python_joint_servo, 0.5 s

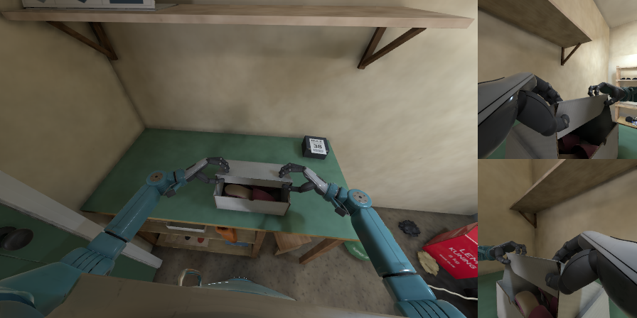R joints 11 23 -11 83 115 -55 -47, 454 -121 990, -1 90 -45, 78 28 55, 27, tips 16 33 122, 21 69 125, 4 81 125. L joints 14 23 -15 82 116 -53 -48, 457 103 991, -3 -90 -44, -78 30 -55, 27, tips 16 -32 122, 21 -67 124, 4 -80 125. Torso joints 420. Base. Head 6 48. Camera 113 8 1475, 67 7 -74, 10 -99 0
right.servo_j([0.200, 0.406, -0.198, 1.447, 1.999, -0.956, -0.827])
right.gripper.move(0.027)
right.move_thumb(0.016, 0.033, 0.122)
right.move_index(0.021, 0.069, 0.125)
right.move_middle(0.004, 0.081, 0.125)
left.servo_j([0.238, 0.408, -0.270, 1.430, 2.025, -0.922, -0.842])
left.gripper.move(0.027)
left.move_thumb(0.016, -0.032, 0.122)
left.move_index(0.021, -0.067, 0.124)
left.move_middle(0.004, -0.080, 0.125)
torso.move(0.420)
base.move(0.000, 0.000, 0.000)
head.move(0.105, 0.837)

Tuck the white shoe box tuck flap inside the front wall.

right.servo_j([0.209, 0.398, -0.192, 1.427, 2.001, -0.973, -0.872])
right.gripper.move(0.034)
right.move_thumb(0.015, 0.025, 0.123)
right.move_index(0.021, 0.067, 0.125)
right.move_middle(0.004, 0.082, 0.125)
left.servo_j([0.245, 0.401, -0.264, 1.417, 2.023, -0.930, -0.877])
left.gripper.move(0.033)
left.move_thumb(0.015, -0.024, 0.124)
left.move_index(0.020, -0.067, 0.125)
left.move_middle(0.004, -0.080, 0.126)
head.move(0.107, 0.838)
